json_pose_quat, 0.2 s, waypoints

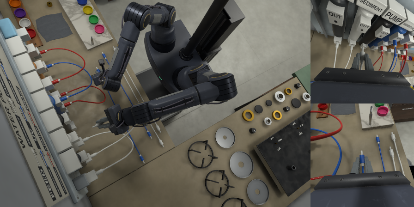R 497 -93 940, -1 -65 -76, -100 1 0, 13. L 620 200 1133, 63 -28 -72, -2 -94 34, 13. Base. Camera 661 384 2087, -29 -16 -94, -86 48 18
{"right": {"position": [0.497, -0.093, 0.940], "rotation": [0.244, 0.661, -0.667, 0.242], "gripper": 0.013}, "left": {"position": [0.620, 0.200, 1.133], "rotation": [0.168, 0.927, 0.047, 0.332], "gripper": 0.013}, "base": [0.000, 0.000, 0.000]}

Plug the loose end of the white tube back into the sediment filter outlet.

{"right": {"gripper": 0.000}, "left": {"position": [0.632, 0.200, 1.132], "rotation": [0.163, 0.926, 0.063, 0.335], "gripper": 0.000}}
